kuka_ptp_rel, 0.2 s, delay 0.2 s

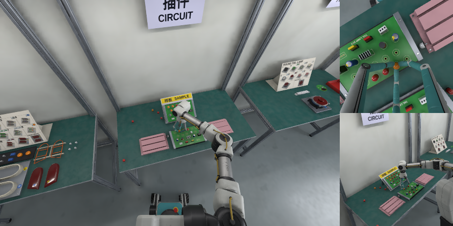R joints 75 18 -85 65 84 -86 2, 661 -84 800, -14 7 -99, 71 71 -6, 13, tips 0 -12 198, 11 7 199, -12 7 199. Torso joints 365. Base. Camera 77 -5 1881, 58 0 -81, 0 -100 0

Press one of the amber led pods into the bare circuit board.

PTP_REL {A1 -0.14, A2 -0.17, A3 -0.02, A4 -0.34, A5 -0.07, A6 0.12, A7 -0.17}
GRIP(44.6)
